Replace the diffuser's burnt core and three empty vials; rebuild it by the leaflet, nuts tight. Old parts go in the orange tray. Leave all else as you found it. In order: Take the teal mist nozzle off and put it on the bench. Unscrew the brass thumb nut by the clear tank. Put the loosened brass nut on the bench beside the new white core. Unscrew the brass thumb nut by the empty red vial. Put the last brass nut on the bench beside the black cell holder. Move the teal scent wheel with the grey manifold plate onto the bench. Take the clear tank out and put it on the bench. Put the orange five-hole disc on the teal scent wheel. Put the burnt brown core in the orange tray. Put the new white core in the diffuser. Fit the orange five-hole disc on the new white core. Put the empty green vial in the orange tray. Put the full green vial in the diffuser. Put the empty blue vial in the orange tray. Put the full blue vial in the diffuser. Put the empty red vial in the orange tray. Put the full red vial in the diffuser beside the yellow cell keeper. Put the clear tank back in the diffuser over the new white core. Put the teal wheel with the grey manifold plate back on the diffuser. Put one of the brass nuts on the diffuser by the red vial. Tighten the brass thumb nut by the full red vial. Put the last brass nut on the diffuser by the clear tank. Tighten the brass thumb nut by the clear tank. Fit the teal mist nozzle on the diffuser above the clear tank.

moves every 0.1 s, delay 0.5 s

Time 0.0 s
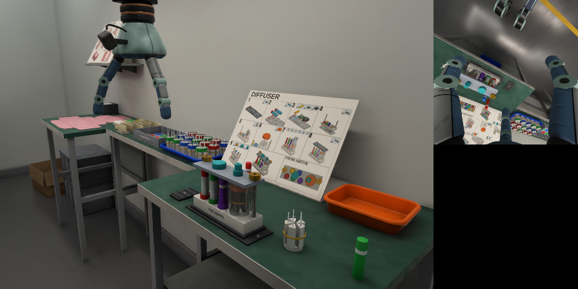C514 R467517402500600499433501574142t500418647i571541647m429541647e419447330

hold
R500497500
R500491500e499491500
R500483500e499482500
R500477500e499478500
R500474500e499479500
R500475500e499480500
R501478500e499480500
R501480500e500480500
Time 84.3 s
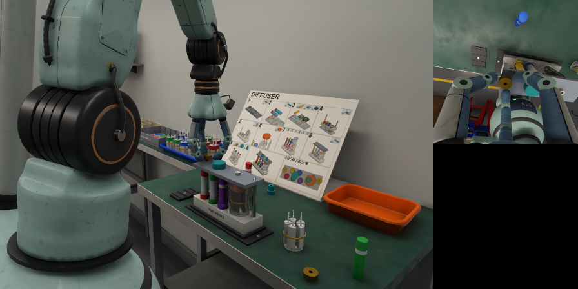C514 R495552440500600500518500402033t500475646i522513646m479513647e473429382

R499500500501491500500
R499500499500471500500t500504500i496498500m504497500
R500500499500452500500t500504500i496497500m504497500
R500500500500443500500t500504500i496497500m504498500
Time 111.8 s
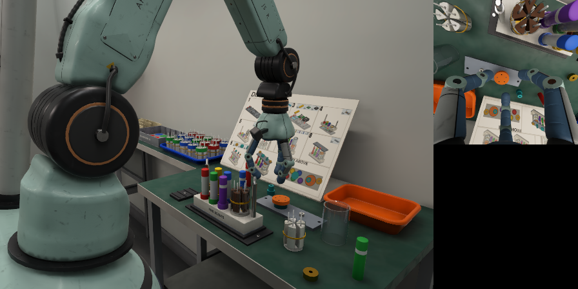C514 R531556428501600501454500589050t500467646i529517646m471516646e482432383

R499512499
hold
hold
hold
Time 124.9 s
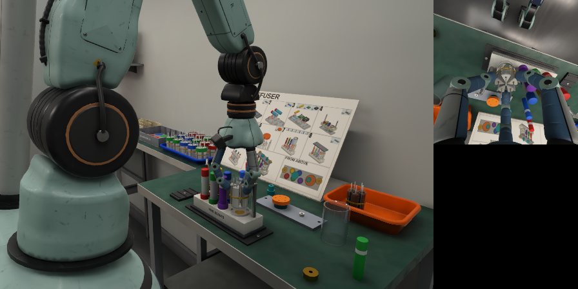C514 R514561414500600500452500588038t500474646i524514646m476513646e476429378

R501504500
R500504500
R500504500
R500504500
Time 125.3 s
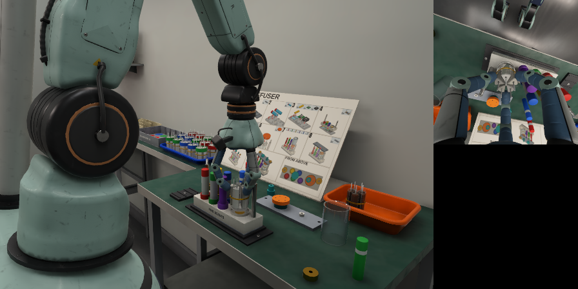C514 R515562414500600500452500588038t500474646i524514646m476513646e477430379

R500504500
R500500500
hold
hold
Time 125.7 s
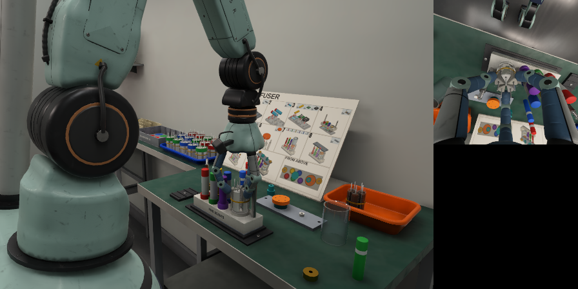C514 R515564414500600500453500588038t500474646i524514646m476513646e478430380

hold
hold
hold
Rt500506498i491495497m509495497
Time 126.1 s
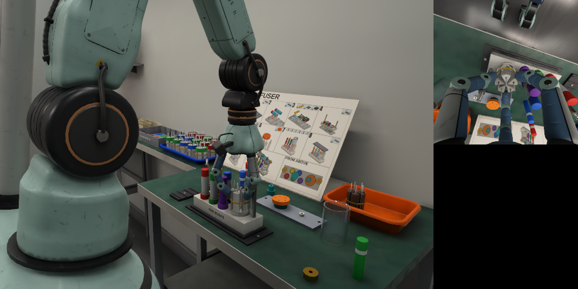C514 R515564414500600500453500588038t500474646i524514646m476514646e478430380

Rt500501499i498499499m502499499
R500500500t500498500i501501500m499501500
Rt500497500i503502500m497502500
Rt500495500i504503500m495503500
Rt500494500i505503500m495503500
Rt500496501i503502500m497502500
hold
R500497500
R499487500
R501476501
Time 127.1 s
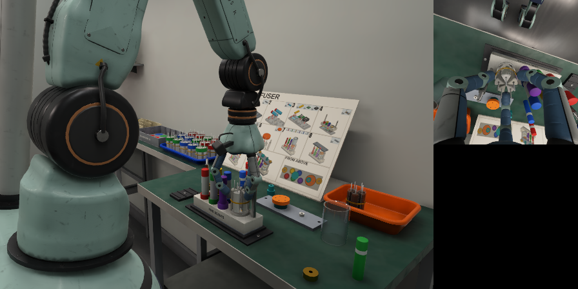C514 R515564414500600500453500588049t500468646i528517646m471517646e478430380

R507464505
R515466513
R529491524
R540517534500501501500
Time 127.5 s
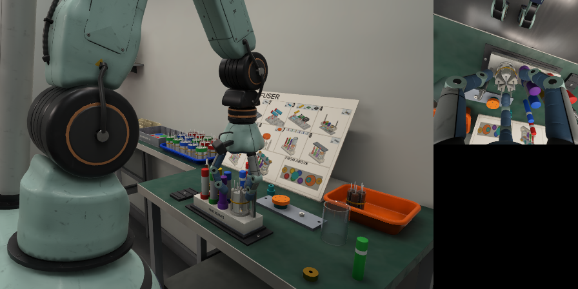C514 R515562414500600500453500588052t500466647i530517646m470517646e477429379

R545531537500502500500
R542534534
R534536528
R524536521501501499500
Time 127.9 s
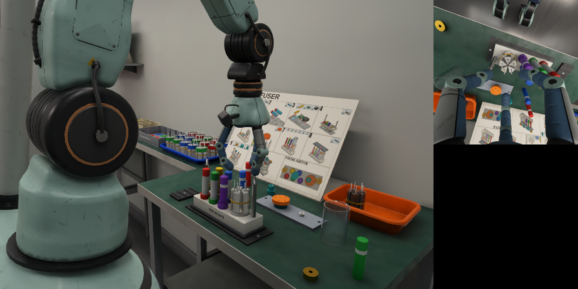C514 R521551419500600500453500588052t500466647i530518646m470517646e475429377

R513531511
R504522503
R500511500
hold
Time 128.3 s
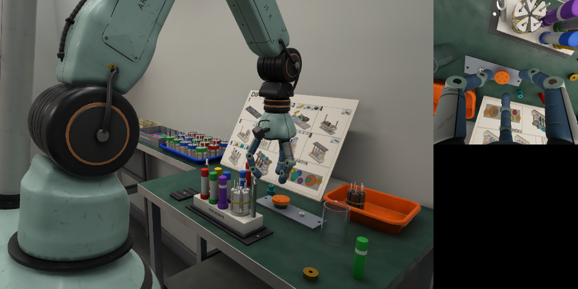C514 R539565434500600499454500589052t500466647i530518646m470517646e494440394

R500500500500500500500
R500500500
hold
R500502500
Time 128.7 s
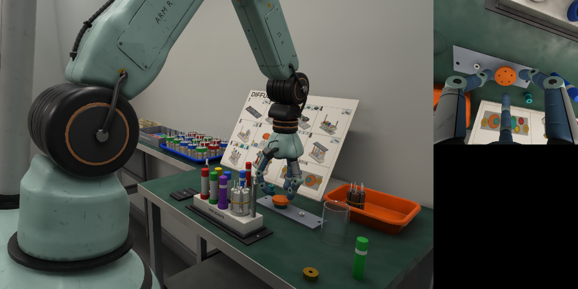C514 R542574437500600500455500589052t500466647i530518646m470517646e500446399

R500506500
R500510500
R501511500
R501510499
hold
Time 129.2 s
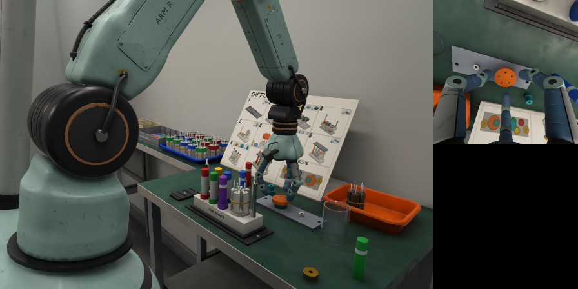C514 R542575437500600500455500589052t500466647i530518646m470517646e500446399

R500501500
hold
hold
Rt500505500i496497500m504498500
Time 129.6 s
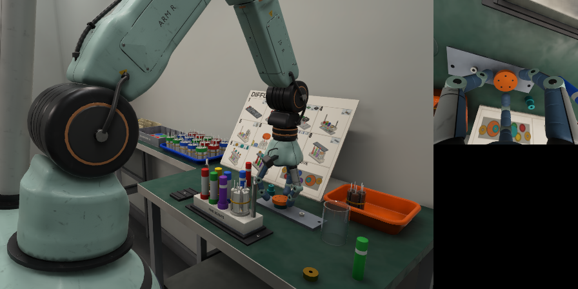C514 R542579437500600500455500589052t500466647i530518646m470517646e502448401

hold
Rt500505500m504498500
Rt500505500i496498500m504497500
Rt500505500i496498500m504497500
Rt500503500i496498500
Rt500503499i496498499m504498499
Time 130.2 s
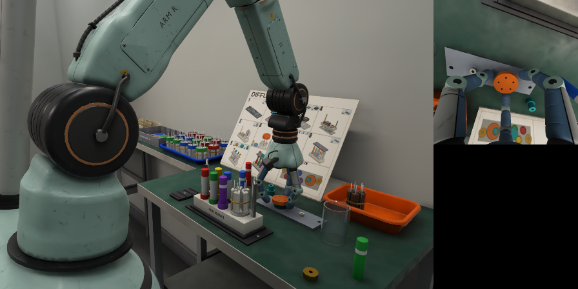C514 R542579437500600500455500589048t500468647i528516646m472517646e502448401

Rt500507497i491495496m509495496
Rt500512495i486492494m514492494
Ri487492494
R499497500
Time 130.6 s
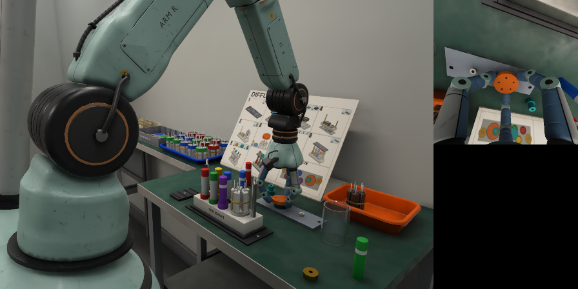C514 R542579437500600500455500589040t500473647i524514647m475514647e502448401

R499488499t500510496
R496478496
R486468489500499500500
R476463482
R468461475
R465461471500499501500
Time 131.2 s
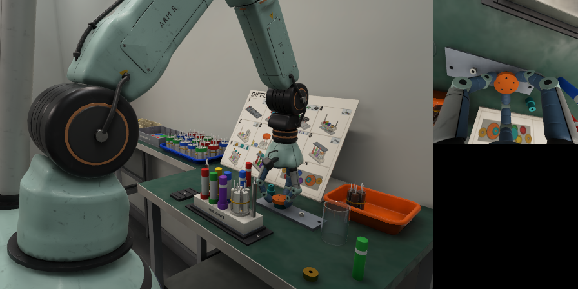C514 R542578437500600500455500589038t500474646i524514646m476514646e501447400

R463462470
R464468471499499501500
R468486474
R475504480499499501500
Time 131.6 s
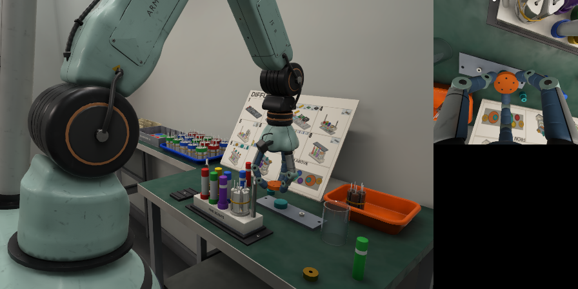C514 R535564431501600500454500589038t500474646i524514646m476514646e488436389

R487515489
R496516497
R500510500
hold
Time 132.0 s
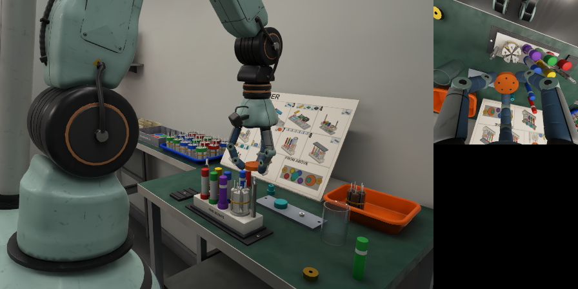C514 R519550418501600501453500588038t500474646i524514646m476514646e471427374

hold
hold
R501500500
R502502500
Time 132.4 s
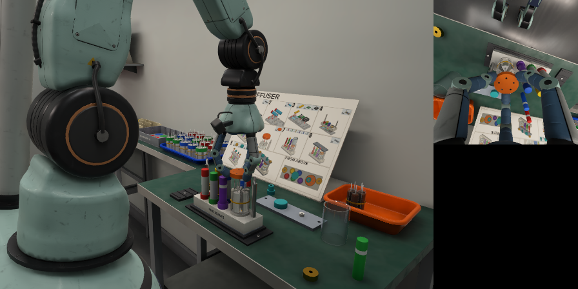C514 R514555414500600500452500588038t500474646i524514646m476514646e472428375

R502504500
R501505500
R500505499
R500505499
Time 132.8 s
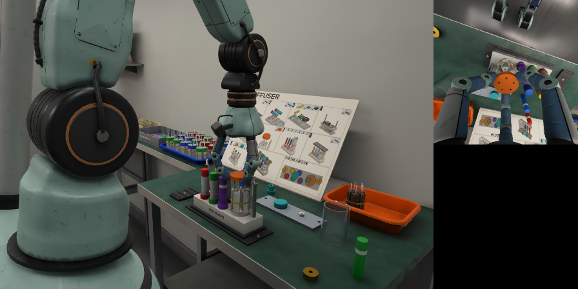C514 R514555414500600500452500588038t500474646i524514646m476514646e472428375

R500505500
R500505500
R500505500
R500505500
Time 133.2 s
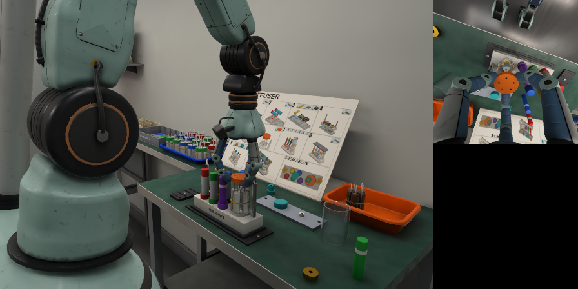C514 R515557414500600500452500588038t500474646i524514646m476514646e474428376

R500505500
R500505500
R500504500
R500502500
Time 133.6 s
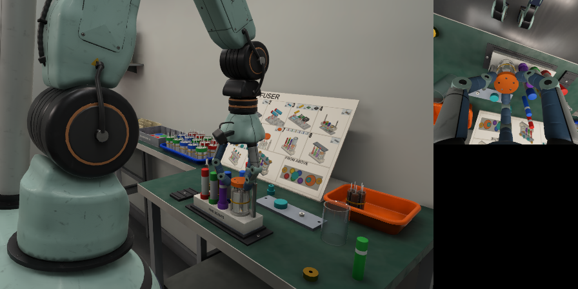C514 R515559414500600500452500588038t500474646i524514646m476514646e475429377

R500500500
hold
hold
hold
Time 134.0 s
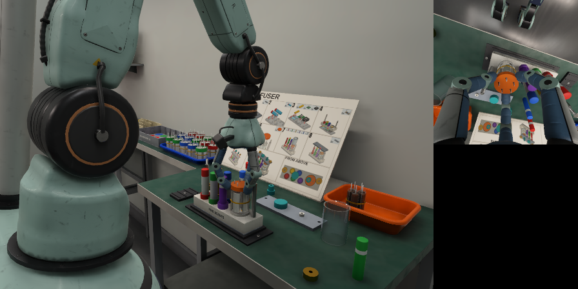C514 R515561414500600500452500588038t500474646i524514646m476514646e477429379

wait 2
Rt500506498i493495497m508495497
R500500500t500501500i499499500m502499500
Rt500498500i501501500m498501500
Rt500496500i503502500m497502500
Rt500496500i503502500m496502500
Rt500497500
Rt500498500m499501500
Rt500498500m499500500
R500497500i501500500
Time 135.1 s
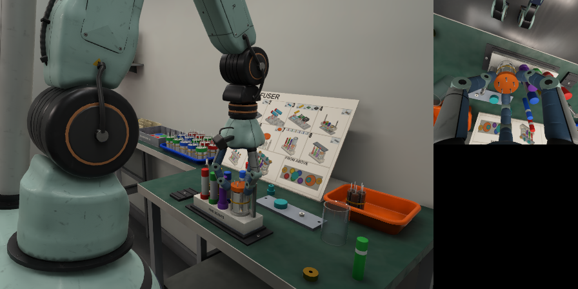C514 R515561414500600500452500588041t500472647i525515646m475515646e476429379

R500489500
R498482501
R495476504500502500500
R488474510500507500500
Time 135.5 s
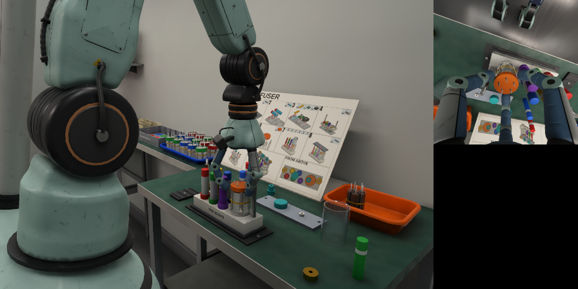C514 R515561414500600500452500588048t500468647i528516646m472517646e476429379

R476475519500514500500
R469480525500518501500
R470487524500518501500
R477496519500514501500
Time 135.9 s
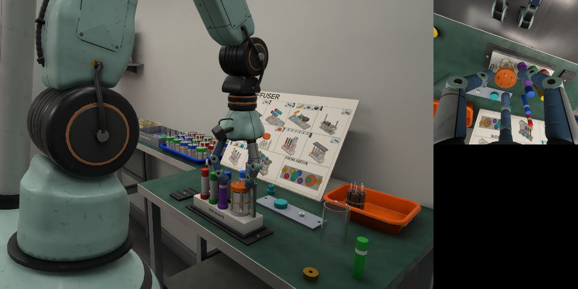C514 R514554415500600500453500588049t500467647i528516646m472516646e471428374

R488506510500507501500
R497511503
R500507500
hold
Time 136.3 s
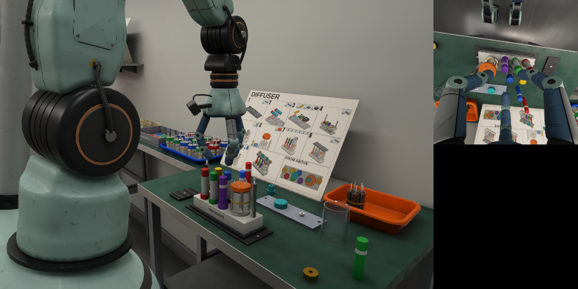C514 R503545424501600500475501597049t500467647i528516646m472516646e466426368

hold
R500502500t500510500i492496500m508495500
R500504500t500512500i490494500m510494500
R500505500t500511500i490494500m510494500
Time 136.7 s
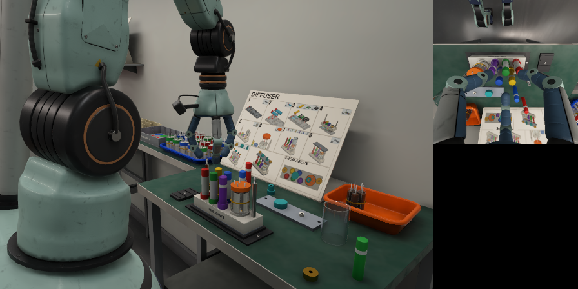C514 R500548426500600499481501598049t500467647i528516646m472516646e468427371

R500504500t500503499i495497499m505497499
R500504500t500502500i497499500m503499500
R500505500t500504499i496498498m504498498
R501505500t500499500i501500500m500501500
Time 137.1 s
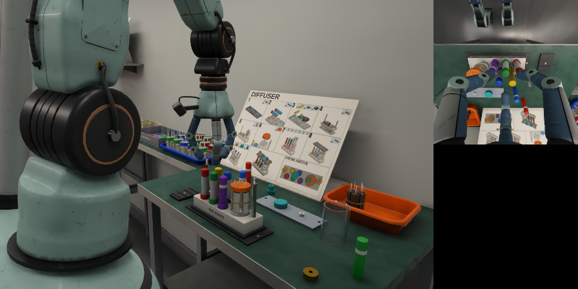C514 R500549426500600499481500598036t500475647i523513647m477513647e468427371

R501504500t500503499i495497498m505497498
R500504500t500499501i501500501m499500501
R500504500m499500501
R500504500
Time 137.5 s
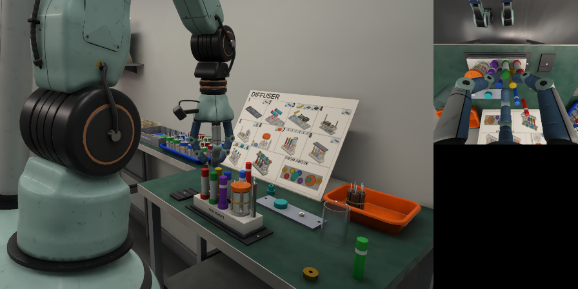C514 R500551426500600500481500598024t500480646i517510646m483510646e469427373

R500504500i501501501
R500505500
R500507500
R500511500
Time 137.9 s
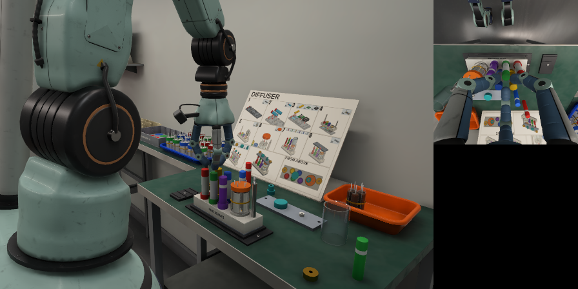C514 R500553426500600500481500598022t500481647i516509646m484509646e470427374

R500514500
R500510500
hold
hold
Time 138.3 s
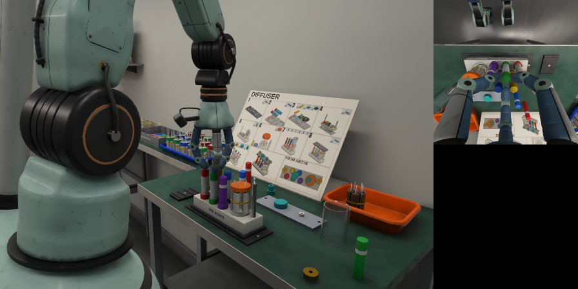C514 R500555426500600500481500598023t500480647i517510647m483510646e471428376

hold
Rt500506500i495497500m504498500
hold
Rt500506500i495497500m504498500
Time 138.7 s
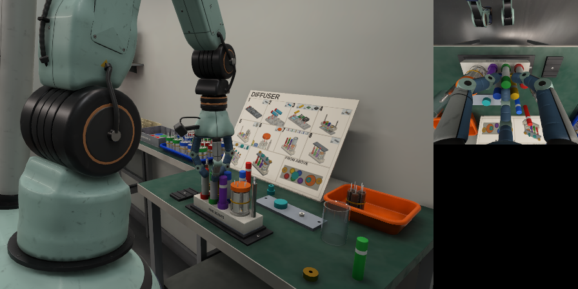C514 R500559426500600500481500598024t500480647i517510647m483510646e473429379

Rt500506500i495497500m504498500
Rt500504498i495497497m504498498
Rt500507496i490494494m509495495
Rt500510493i486491490m514491491
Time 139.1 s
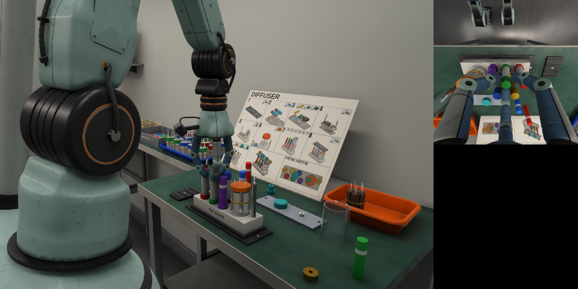C514 R500559426500600500481500598017t500484647i515508647m485508647e473429379

Rt500511494
R500494500i486492492m513493493
R500483500t500510495i487493493
R501468500
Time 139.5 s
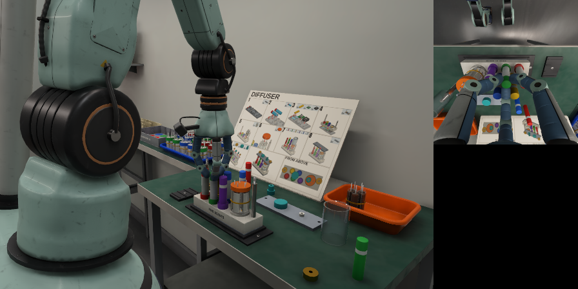C514 R500559426500600500481500598013t500486647i513508647m486508647e473429379

R503454500
R513448499
R529450497
R546464495
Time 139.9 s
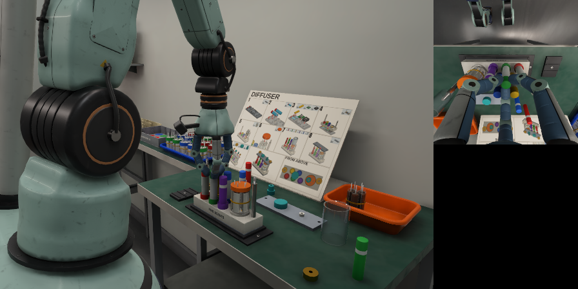C514 R500555426500600500481500598012t500487646i513507646m487507646e471428376

R558485494500500500500
R565501494
R566510493
R566513492499499499500
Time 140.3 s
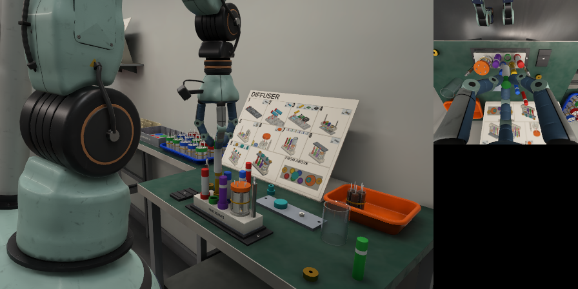C514 R506535425500600500481500598012t500487646i513507646m487507646e464426365

R566514493
R566514493
R565514492
R566514492
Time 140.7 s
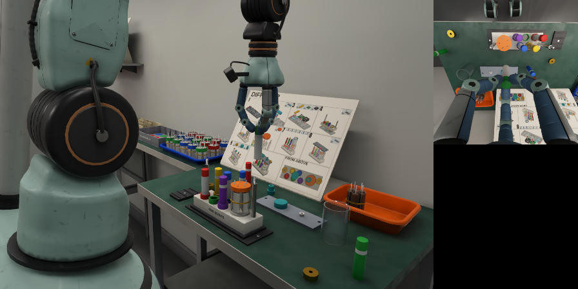C514 R532532423499600500481499598012t500487646i513507646m487507646e473428375

R566514492
R563514493
R559513493
R547514494500499498500
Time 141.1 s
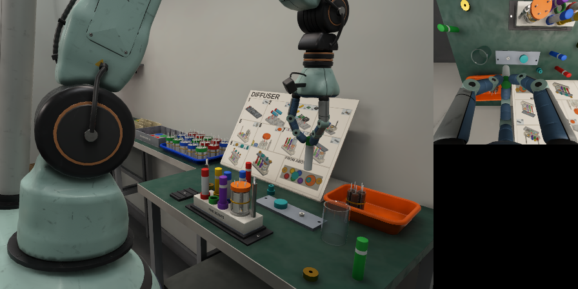C514 R560537420499600500480500598012t500487646i513507646m487507646e492436384

R529516496
R514514499
hold
hold
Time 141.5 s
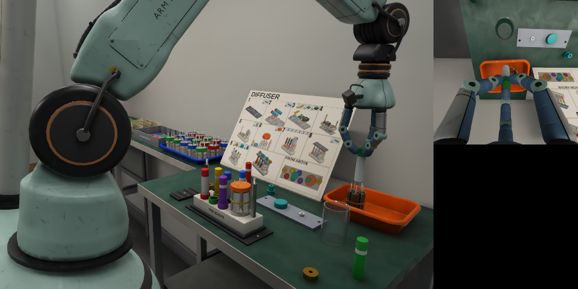C514 R587542417499600500480500598012t500487646i513507646m487507646e512449388

hold
R500510499
R500520499
R500529499
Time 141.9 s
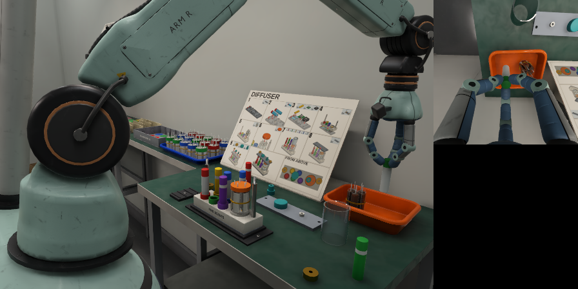C514 R595547417500600500479500598012t500487646i513507646m487507646e518455389

R500534500
R499533500
R500526499
R500518499
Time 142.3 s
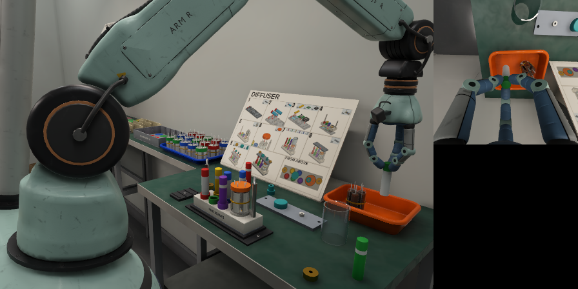C514 R595552416500600500479500598012t500487646i513507646m487507646e519456389

R500510500
hold
R500501500
hold
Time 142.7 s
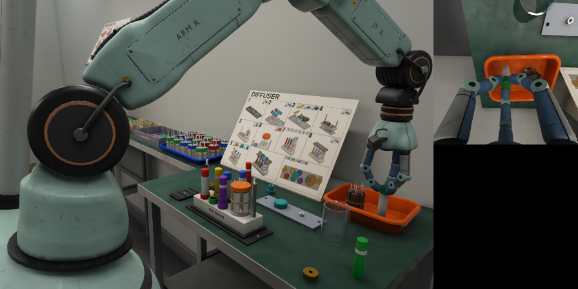C514 R595565416500600500479500598012t500487646i513507646m487507646e523461391

hold
Rt500505498i493497497m507496497
Rt500499500i499500500m501500500
Rt500498500i502501500m498501500
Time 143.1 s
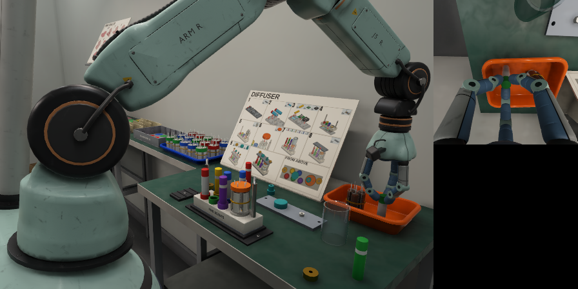C514 R595568416500600500479500598013t500486646i513507647m487507646e524462391

R500500500t500496500i503502500m496502500
Ri503502500
Ri502501500
Rt500498500
hold
R500494500i501501500
R499484500t500499500
R492480489
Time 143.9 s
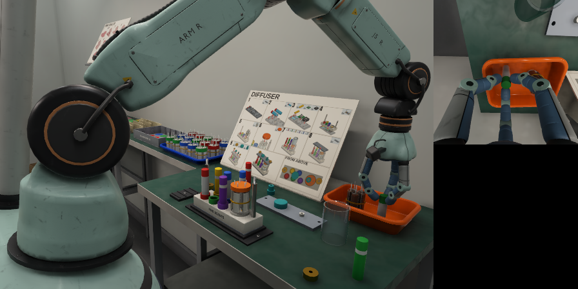C514 R595568416500600500479500598021t500482647i516509647m483509646e524462391

R480484471
R470490456
R464493450
R462495447
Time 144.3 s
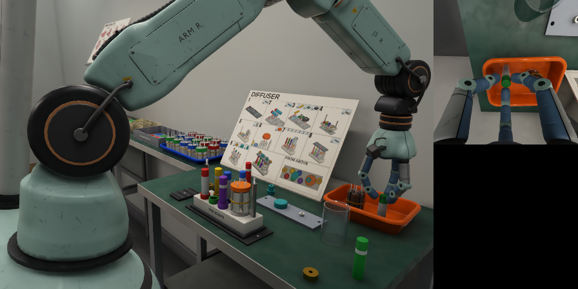C514 R595565416500600500479500598023t500481646i517510647m483510646e523460390

R461496446
R463498448
R465499452
R473505463
